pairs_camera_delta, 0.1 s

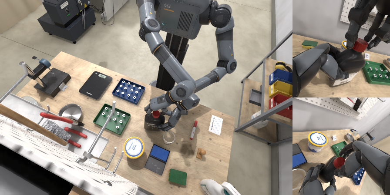R 52 84 785, -4 51 86, -100 3 -6, 49, tips 16 13 124, 27 80 125, 6 78 125, -13 40 63. L 74 136 865, -80 21 56, 12 -86 49, 50, tips 17 -11 124, 26 -78 125, 6 -78 125, -15 -74 121. Camera 943, 4 -50 -87

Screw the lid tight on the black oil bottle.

R: position x=+0 y=+0 z=+0 rotation rx=+0.2 ry=-2.0 rz=-3.5 grip=-2 thumb thumb_x=+0 thumb_y=+1 thumb_z=+0 index index_x=+0 index_y=-1 index_z=+0 middle middle_x=+0 middle_y=+0 middle_z=+0 ring ring_x=+0 ring_y=+0 ring_z=+2 | L: position x=+0 y=+0 z=+0 grip=-15 thumb thumb_x=+4 thumb_y=-39 thumb_z=-10 index index_x=-2 index_y=+23 index_z=-5 middle middle_x=+0 middle_y=+13 middle_z=-3 ring ring_x=+0 ring_y=+6 ring_z=-1
